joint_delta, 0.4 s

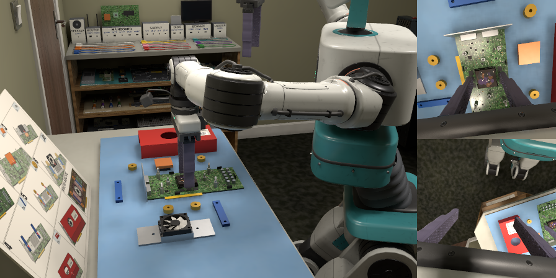R joints 145 38 -106 106 -44 98 -115, 339 -155 1126, 0 0 -100, 0 100 0, 128. L joints 107 49 -106 112 -81 83 89, 423 209 889, 0 0 -100, 46 -89 0, 62. Torso joints 298. Base. Camera 137 1061 1393, 24 -88 -41, -97 -26 0

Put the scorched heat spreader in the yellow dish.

L495500497501494495501469 B500500500
